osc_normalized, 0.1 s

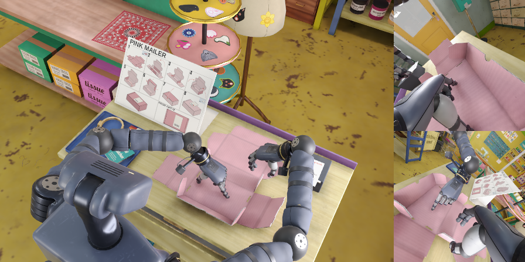R 628 -137 985, 1 0 -100, -5 100 0, 46, tips 15 18 125, 24 81 126, 6 77 125, -10 40 66, -22 39 60. L 529 -1 871, 1 1 -100, -6 100 0, 75, tips 15 15 121, 15 -107 123, 6 -44 74, -10 -41 66, -21 -39 59. Base. Camera -199 -405 2190, 54 35 -76, 56 -83 1

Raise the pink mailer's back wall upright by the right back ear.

[0.016, -0.001, -0.022, 0.000, 0.000, 0.000, 0.41, 0.000, 0.019, 0.000, 0.000, -0.026, 0.000, 0.000, -0.024, 0.000, 0.000, 0.000, 0.000, 0.000, 0.000, 0.000, 0.000, 0.000, 0.000, 0.000, 0.000, 0.000, -0.25, 0.000, 0.000, 0.000, 0.000, 0.000, 0.000, 0.000, 0.000, 0.000, 0.000, 0.000, 0.000, 0.000, 0.000, 0.000, 0.000, 0.000, 0.000]
